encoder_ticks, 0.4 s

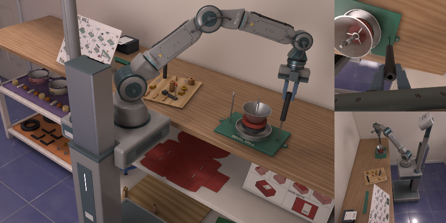R joints 36 46 -30 63 11 77 -80, 422 -507 231, -17 -6 -98, 33 -94 0, 21. Torso joints 592. Base. Camera -875 -844 929, 69 49 -53, 60 -80 4
2457,2573,1708,2765,2176,2929,1136,21,592,0,0,2048

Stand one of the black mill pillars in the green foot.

2456,2602,1723,2819,2183,2847,1139,0,592,0,0,2048
